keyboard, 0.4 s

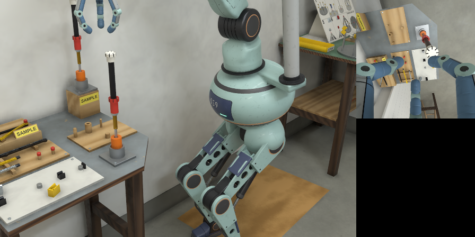R -208 279 1135, 1 100 1, 9 1 -100, 46, tips 0 -30 146, 27 16 146, -27 15 147. Camera 669, 0 44 90, 100 0 0

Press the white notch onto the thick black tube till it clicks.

> a23 r7 w19 x1
